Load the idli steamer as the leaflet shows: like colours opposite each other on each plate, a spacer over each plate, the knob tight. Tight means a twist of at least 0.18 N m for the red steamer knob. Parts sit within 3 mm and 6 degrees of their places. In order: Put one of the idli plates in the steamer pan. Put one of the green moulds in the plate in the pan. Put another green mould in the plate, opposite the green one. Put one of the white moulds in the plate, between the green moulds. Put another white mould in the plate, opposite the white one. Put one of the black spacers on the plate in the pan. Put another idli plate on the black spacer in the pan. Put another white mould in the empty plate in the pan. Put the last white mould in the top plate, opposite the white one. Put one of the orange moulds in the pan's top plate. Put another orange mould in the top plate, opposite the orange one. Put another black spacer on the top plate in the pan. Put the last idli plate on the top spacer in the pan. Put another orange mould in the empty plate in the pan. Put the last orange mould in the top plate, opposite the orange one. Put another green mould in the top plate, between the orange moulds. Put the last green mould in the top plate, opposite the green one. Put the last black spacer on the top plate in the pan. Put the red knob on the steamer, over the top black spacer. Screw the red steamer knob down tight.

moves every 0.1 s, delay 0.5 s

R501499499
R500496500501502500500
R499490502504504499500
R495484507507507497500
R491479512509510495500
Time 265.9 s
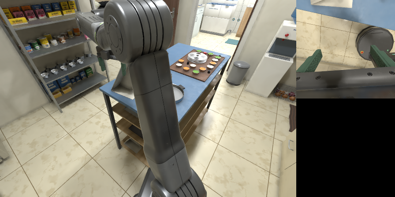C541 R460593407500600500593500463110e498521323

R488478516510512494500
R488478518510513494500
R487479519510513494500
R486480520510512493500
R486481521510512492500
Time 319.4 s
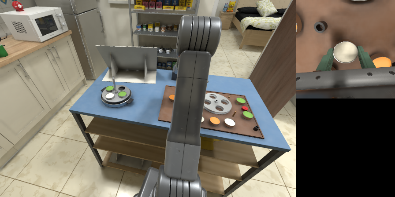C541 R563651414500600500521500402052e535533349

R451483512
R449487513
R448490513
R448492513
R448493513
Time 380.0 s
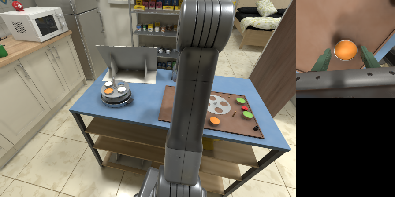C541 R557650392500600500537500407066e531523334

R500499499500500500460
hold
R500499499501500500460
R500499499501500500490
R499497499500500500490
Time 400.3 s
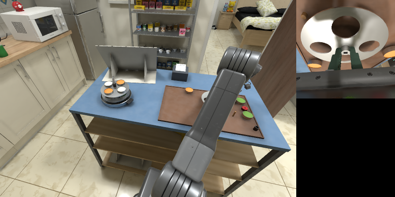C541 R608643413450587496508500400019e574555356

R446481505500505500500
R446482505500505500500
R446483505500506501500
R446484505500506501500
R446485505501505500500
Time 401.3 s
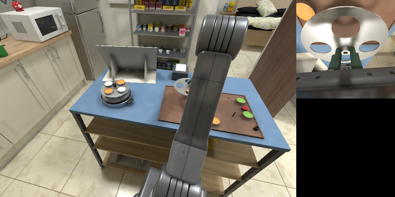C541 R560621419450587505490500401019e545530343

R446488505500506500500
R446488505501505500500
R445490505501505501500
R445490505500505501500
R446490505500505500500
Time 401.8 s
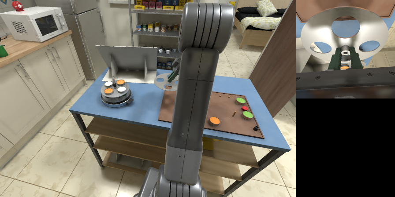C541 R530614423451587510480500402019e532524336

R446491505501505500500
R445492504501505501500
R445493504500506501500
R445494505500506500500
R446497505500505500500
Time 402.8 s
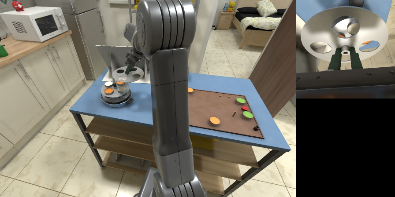C541 R471606430454587519460500408019e509522331

hold
R501498499
hold
hold
hold
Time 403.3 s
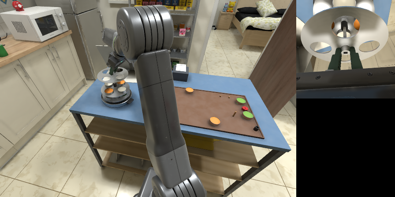C541 R450609432456587523454500411019e501526334

R502499498
R503499498
hold
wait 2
R500503499
R500508499
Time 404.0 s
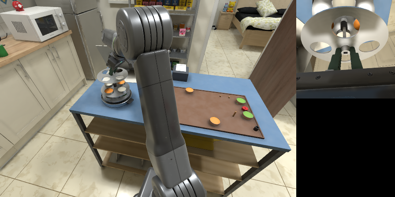C541 R450609432456587523454500411019e501526334

R500511499
R501511498
R501511498
R501512499
R501517499
R501520499
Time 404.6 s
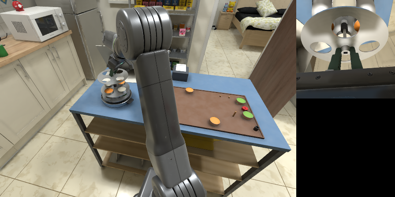C541 R450612432456587523454500411019e500526334

R501517499
R501511499500500500513
R501505498
hold
hold
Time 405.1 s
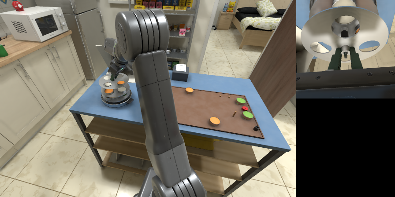C541 R450621432456587523454500411019e499528338

R500499499
hold
hold
hold
R505489497500498499500
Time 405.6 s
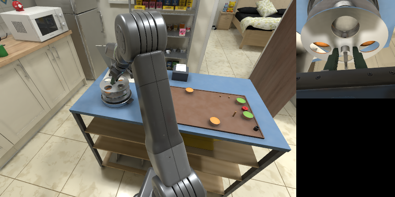C541 R451625432456587523454500411032e498529339

R512481495499497498500
R529481493498495496500
R546489494498493495500
R555496497498491495500
R556502500498491494500
R556506502498492493500
R556507503498492493534
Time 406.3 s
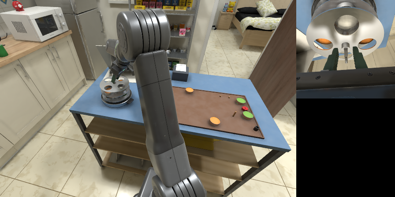C541 R454620431457588520457500410032e500528337

R557508504498492494500
R557509505498492494500
R556509505498491493500
R556510505499491493500
R556511507500492493500
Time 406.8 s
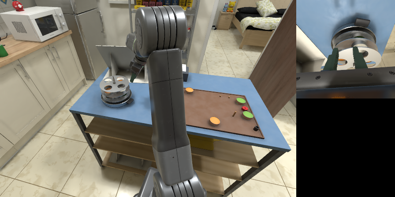C541 R486620431465593510473501404032e511527339

R556511507499492493500
R555511507499492493500
R555513507500492493500
R555513508501492493500
R555514508501492493500
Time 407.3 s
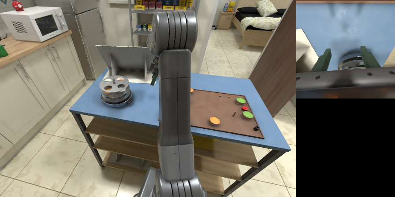C541 R516626434475597503489500401066e520531347

R554514508500492493500
R553515509500492493500
R552517509501492493500
R550518508502492494500
R538517506501493495500
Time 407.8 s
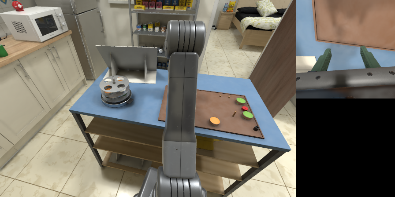C541 R543632438486599500503500400066e528536355

R524514503501496496500
R510507501501498498500
hold
hold
hold
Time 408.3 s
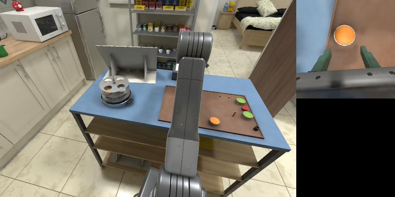C541 R572643443498600499519500402066e540547364

hold
hold
R499500499
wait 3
R500507499
R500514499
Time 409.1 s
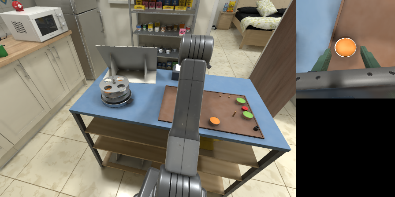C541 R575645443500600500521500402066e541548365

R500516499
R500513499
R500507499
hold
hold
R499499499500500500460
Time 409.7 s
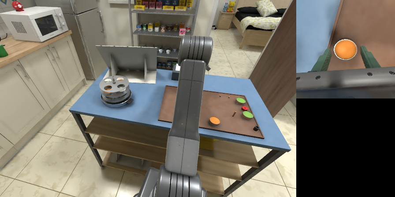C541 R575650443500600500521500402066e541550367

R499499499500500500460
R500499499500500500460
hold
R500499499500500500460
R500500499500500500490
R499494500500500500490
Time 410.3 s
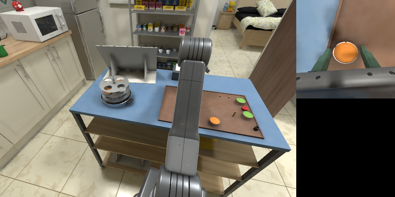C541 R574652443500600500521500402066e541551367

R496485499500500500490
R487475499
R474468498
R463466498
R457468497
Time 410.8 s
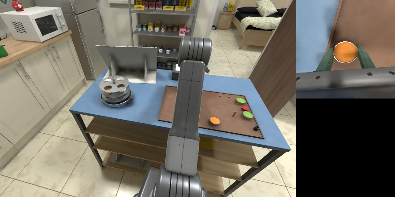C541 R574651443500600500521500402052e541551367

R454472497
R453474497
R453476497
R452477497
R451478497
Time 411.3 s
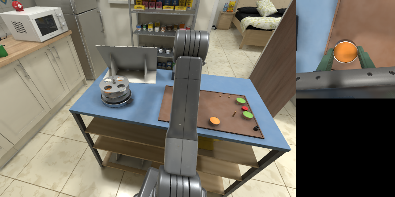C541 R562637443500600500521500402052e535544362

R451480497
R451481497
R451482496
R450482496
R450483497
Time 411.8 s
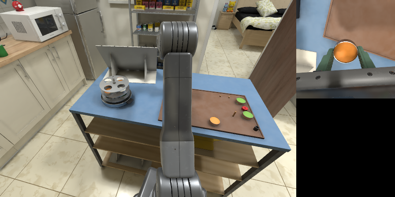C541 R536624442500600500521500402052e523537356

R450484497
R450486497
R449487496
R449488497
R449489497
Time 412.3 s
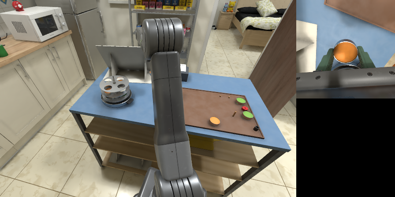C541 R507614441500600500521500402052e510534351

R449491496
R448493496
R448495496
R448499497
R449504497
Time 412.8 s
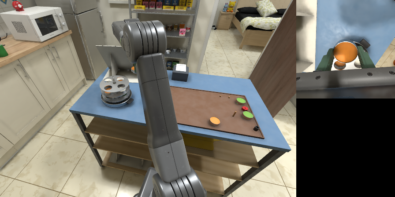C541 R482608440500600500521500402052e500536350

R454514497
R463526497
R477531498
R491527498
R499517498
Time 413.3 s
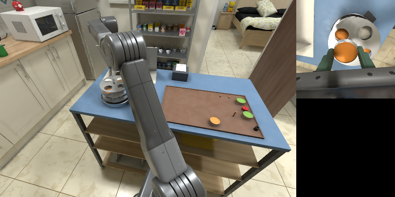C541 R451606439500600500521500402052e484545353

hold
R501500499
hold
R501499499
hold
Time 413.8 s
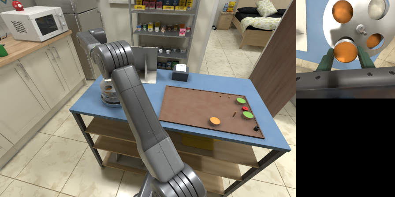C541 R440620439500600500521500402052e477550354

hold
hold
R502499498
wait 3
R500504499
R500508499
R500511499
